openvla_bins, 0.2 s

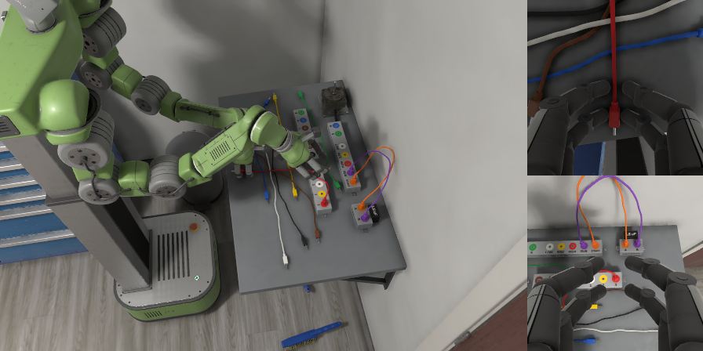R 153 -30 1211, 65 35 67, 14 82 -56, 21, tips 18 -19 147, 18 19 147, -18 19 147, -18 -19 147. L -60 -18 1509, 6 56 82, -8 83 -56, 12, tips 18 15 146, 18 -13 146, -18 -15 146, -18 15 146. Base. Camera 1246, -6 -56 -82

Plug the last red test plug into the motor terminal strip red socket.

128 128 128 128 128 128 43 128 128 128 128 128 128 128 128 128 128 128 128 128 128 128 128 128 128 11 128 126 128 128 129 128 128 128 128 128 128 128 128 128 128
